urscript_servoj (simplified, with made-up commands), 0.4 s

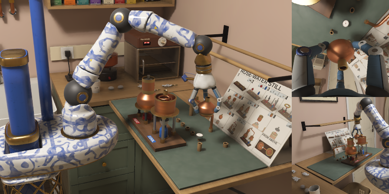R joints -9 29 -48 89 24 64 -44, 526 -220 189, 14 -8 -99, 99 2 13, 66, tips 0 -40 146, 36 21 146, -35 21 146. Torso joints 540. Base. Camera -116 -1215 708, 33 86 -38, 94 -35 3
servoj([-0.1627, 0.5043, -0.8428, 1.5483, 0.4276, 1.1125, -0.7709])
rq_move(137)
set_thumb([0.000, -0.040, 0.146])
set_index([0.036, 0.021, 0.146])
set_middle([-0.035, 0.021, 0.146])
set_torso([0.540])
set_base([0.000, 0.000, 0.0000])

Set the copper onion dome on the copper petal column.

servoj([-0.5032, 0.2772, -0.9622, 1.6644, 0.2323, 1.1666, -0.5183])
rq_move(164)
set_thumb([0.000, -0.025, 0.142])
set_index([0.016, 0.009, 0.140])
set_middle([-0.015, 0.009, 0.140])
